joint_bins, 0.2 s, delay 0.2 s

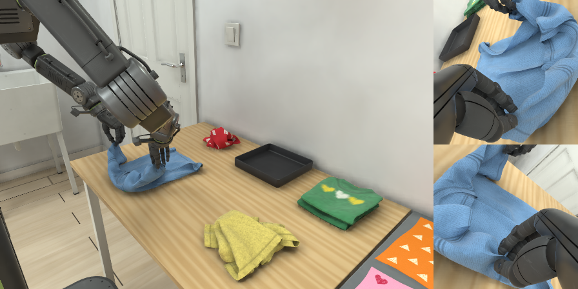R joints 23 41 -71 91 60 -32 -36, 361 -106 845, 0 -3 -100, 28 96 -2, 0, tips 13 37 103, 18 50 105, 3 50 105, -10 44 102, -24 46 92. L joints 19 50 -75 100 29 -23 9, 329 145 848, 0 0 -100, -57 82 0, 0, tips 13 -37 103, 19 -48 105, 4 -45 104, -10 -42 102, -24 -44 92. Torso joints 936. Base. Camera -44 -885 1311, 58 70 -42, 77 -64 -1

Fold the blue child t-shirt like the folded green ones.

127 129 129 129 126 129 130 0 128 128 128 128 128 128 128 128 128 128 128 128 128 128 128 128 128 128 128 128 128 128 0 128 128 128 128 128 128 128 128 128 128 128 128 128 128 128 128 128 128 128
